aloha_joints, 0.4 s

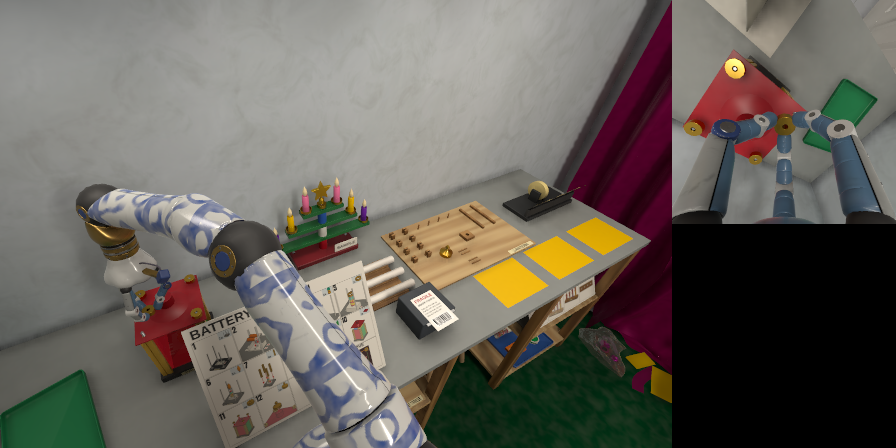R joints -11 59 39 49 -25 85 -63, 579 285 258, -15 5 -99, -19 98 8, 20, tips 0 -17 147, 16 10 147, -15 9 146. Torso joints 580. Base. Camera 16 114 857, 68 -34 -65, -45 -89 0
[-0.191, 1.032, 0.675, 0.857, -0.440, 1.481, -1.097, 0.14, 0.000, -0.017, 0.147, 0.016, 0.010, 0.147, -0.015, 0.009, 0.146, 0.580, 0.000, 0.000, 0.000]

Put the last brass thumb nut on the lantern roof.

[-0.190, 1.031, 0.675, 0.859, -0.439, 1.481, -1.097, 0.03, -0.001, -0.010, 0.144, 0.007, 0.004, 0.142, -0.007, 0.006, 0.143, 0.580, 0.000, 0.027, 0.000]
